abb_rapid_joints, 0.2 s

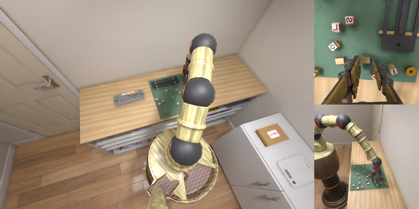R joints 50 49 24 69 0 38 -125, 468 -529 64, -1 1 -100, 96 -27 -1, 28. Torso joints 402. Base. Camera 30 142 1016, 38 -30 -88, -62 -79 0
MoveAbsJ [50.4,49.1,23.9,69.0,-0.1,38.3,-124.6], vmax, fine, tool0;
g_MoveTo 28.4;
Set_torso [401.8];
Set_base [0.0,0.0,0.0];

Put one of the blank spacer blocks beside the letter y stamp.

MoveAbsJ [50.3,49.1,24.1,69.0,-0.3,37.8,-124.3], vmax, fine, tool0;
Set_base [0.1,0.0,0.0];
